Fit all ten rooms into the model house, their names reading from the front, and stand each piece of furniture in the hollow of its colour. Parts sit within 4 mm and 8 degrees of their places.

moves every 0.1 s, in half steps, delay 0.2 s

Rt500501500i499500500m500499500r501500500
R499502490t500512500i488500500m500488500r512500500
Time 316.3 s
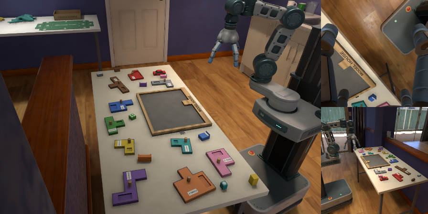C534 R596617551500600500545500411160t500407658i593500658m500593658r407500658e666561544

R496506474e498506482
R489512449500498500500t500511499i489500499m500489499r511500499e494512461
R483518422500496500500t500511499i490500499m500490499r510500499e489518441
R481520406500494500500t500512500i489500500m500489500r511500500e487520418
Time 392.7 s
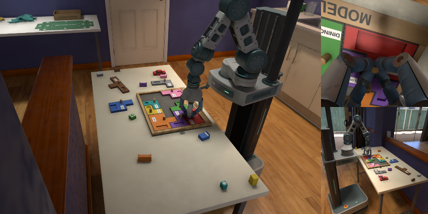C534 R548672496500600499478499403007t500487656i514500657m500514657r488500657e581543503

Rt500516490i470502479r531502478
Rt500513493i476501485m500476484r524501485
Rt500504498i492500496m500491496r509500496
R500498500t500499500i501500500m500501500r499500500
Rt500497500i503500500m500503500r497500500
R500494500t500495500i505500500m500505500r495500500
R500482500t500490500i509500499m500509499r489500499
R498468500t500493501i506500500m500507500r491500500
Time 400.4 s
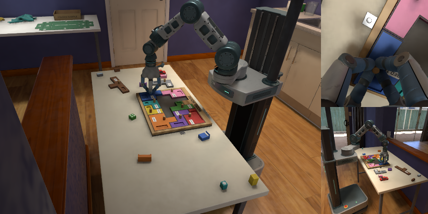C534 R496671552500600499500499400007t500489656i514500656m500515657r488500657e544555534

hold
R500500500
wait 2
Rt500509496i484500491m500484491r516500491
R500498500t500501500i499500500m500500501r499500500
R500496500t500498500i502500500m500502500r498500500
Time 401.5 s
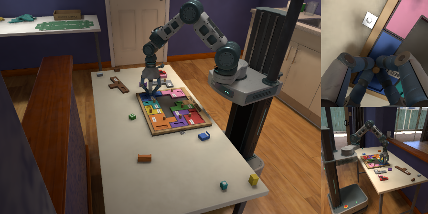C534 R496671552500600499500499400015t500485657i518500657m500518657r485500657e544555534

R481432512t500493501i506500500m500505500e521480494
R455436530t500493501i505500500m500505500e497496508
R434450544
R421472555500500500500
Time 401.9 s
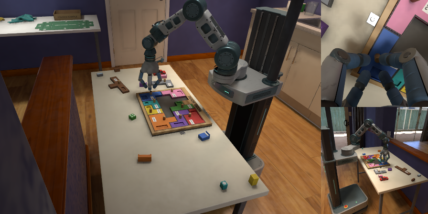C534 R493659553500600499500499400034t500474657i527500657m500527657r474500657e546551533

R416486556
R414494556
R412500556
R414502558
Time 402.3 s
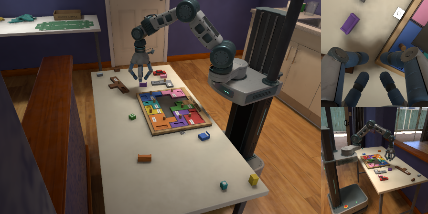C534 R476653564500600499500499400036t500472658i527500657m500528657r472500657e534558542

R414502558502498502500
R414508556
R417520555
R429536548
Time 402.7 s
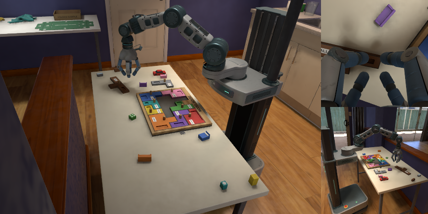C534 R460654575500600500501500400036t500472658i527500657m500528657r472500657e524566550

R444548539
R466546523
R485536509
R494520499
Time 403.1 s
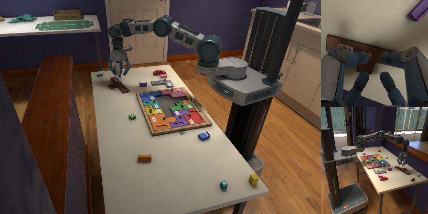C534 R445660585501600500501500400036t500472658i527500657m500528657r472500657e512581562

R498506500
hold
hold
R500500498500500500500
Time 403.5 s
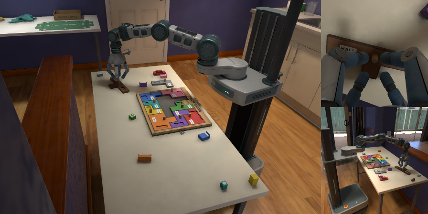C534 R443665586500600500501500400036t500472658i527500657m500528657r472500657e510585564

hold
R500504500
R500512500
R500524498t500505500i496500500m500495500r504500500e498520496
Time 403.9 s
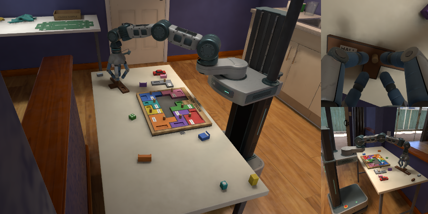C534 R443665586500600500501500400036t500472658i527500657m500528657r472500657e510585564

R502534498e496522498
R502534498t500505500m500495500r504500500
R500526500t500505500i496500500m500495500r504500500
R500518500t500505500m500495500r504500500
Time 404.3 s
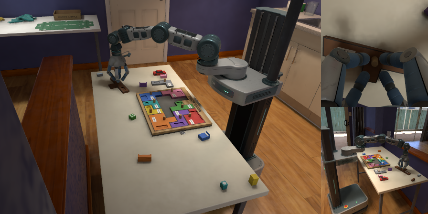C534 R443670586500600500501500400029t500476658i525500657m500525657r474500657e510588564

R500508500t500505500i496500500m500495500r504500500
Rt500505500i496500500m500495500r504500500
Rt500505500i496500500m500495500r504500500
Rt500505500i496500500m500495500r504500500
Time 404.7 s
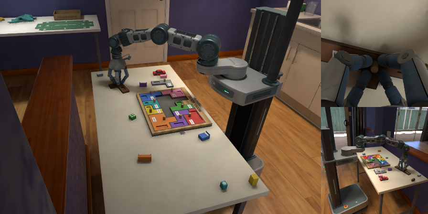C534 R443674586500600500501500400017t500483658i520500657m500518657r479500657e509590564

Ri496500501m500495500r504500501
Rt500500499i496500500m500500499r504500500
Ri495500500m500500499r505500500
Ri500500499r506500500
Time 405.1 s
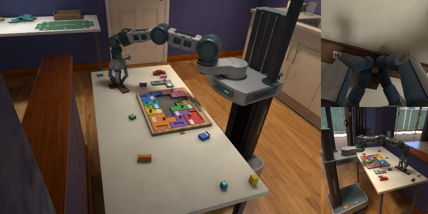C534 R443674586500600500501500400010t500486659i516500658m500515659r484500658e509590564

R500492500t500507497i493500496m500490496r507500496
R500476500t500514493i481500489m500478489r518500489
R507452495t500516491i475500485m500475485r522500485
R518426484t500515492m500476486
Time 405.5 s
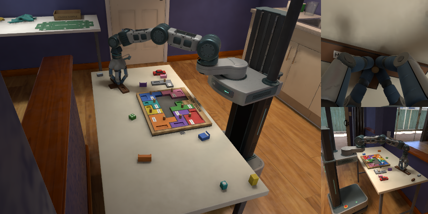C534 R443673586500600500501500400009t500487657i515500657m500515658r487500658e510589564

R533424469500516500500t500516491i476500485m500475484r522500485
R548442456500540500500t500518490i473500483m500472482r525500483
R555466453500558498500t500520489i470500480m500469480r528500481e543448446
R552482455500568498500t500520488i469500479m500468478r529500479e539466449
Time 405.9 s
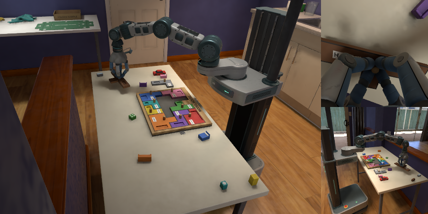C534 R448659582499600500493500400007t500487657i514500657m500514657r488500657e516575557

R546492458500570498500
R546496458500570498500
R546498458500570500500
R546498458500570500500
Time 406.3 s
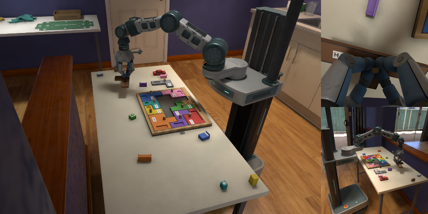C534 R459656572500600500447500415007t500488657i514500657m500514657r488500657e524568547

R546498460498570498500
R546500460498570498500
R546500458500570500500
R546498458500570500500
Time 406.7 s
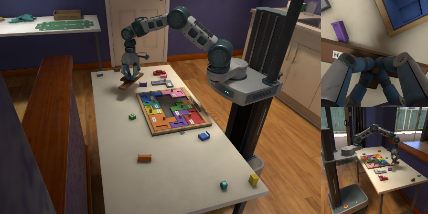C534 R467656564500600500415500447007t500488657i514500657m500514657r488500657e530563541

R546498458500572498500
R546500460500572498500
R546500458500570500500e537488469
R546498458500570500500
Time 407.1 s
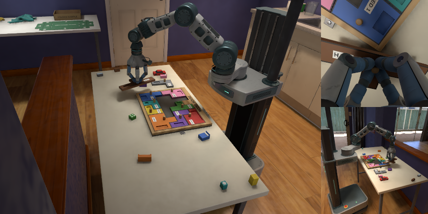C534 R478656555500600500400500503007t500488657i514500657m500514657r488500657e540557533

R546500460498570500500
R546500460498570498500
R546500460500570498500i469500478m501468478
R546498458500570500500m501468478
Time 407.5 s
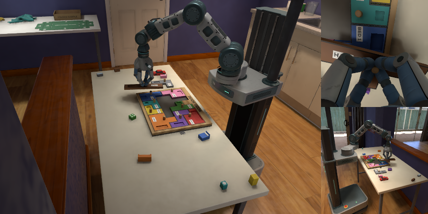C534 R487656547500600500411500546007t500488657i514500657m500514657r488500657e547555528

R546498458500570500500m501468478
R546500460500570498500m501468478
R546502460500570498500m502468478
R546502458500570500500m502468478
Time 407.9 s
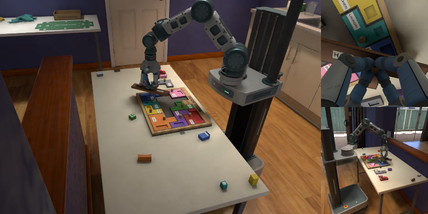C534 R498656537500600500451500587007t500488657i514500657m500514657r488500657e557550522

R548506458500570500500m502468478
R550512456500570500500m502468478
R546526458500558500500m502468478e530500479
R542542462500536500500t501519489m502468478
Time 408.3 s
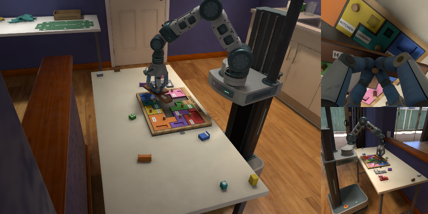C534 R507657529500600500494500600007t500488657i514500657m500514657r488500657e563547518

R531546473500516500500m502468478
R513540487t501519489m502468478
R502526498t501519489m502468478
R500512502t501519489m502468478
